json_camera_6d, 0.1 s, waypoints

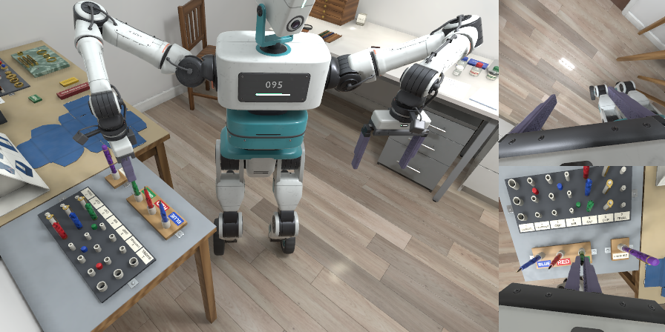R -367 30 938, -3 71 71, -54 -61 58, 8. L 367 -8 857, -4 70 71, -100 1 -6, 128. Base. Camera 831, 4 -70 -71
{"right": {"position": [-0.367, 0.030, 0.938], "rotation": [-0.842, 0.361, -0.400, -0.538, -0.610, 0.582], "gripper": 0.008}, "left": {"position": [0.367, -0.008, 0.857], "rotation": [0.046, 0.709, -0.704, -0.998, 0.007, -0.058], "gripper": 0.128}, "base": [0.000, 0.000, 0.000]}

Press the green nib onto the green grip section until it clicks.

{"right": {"position": [-0.366, 0.033, 0.942], "rotation": [-0.844, 0.359, -0.399, -0.536, -0.613, 0.581], "gripper": 0.000}, "left": {"position": [0.367, -0.008, 0.857], "rotation": [0.046, 0.709, -0.703, -0.998, 0.007, -0.058], "gripper": 0.128}, "base": [0.000, 0.000, 0.000]}
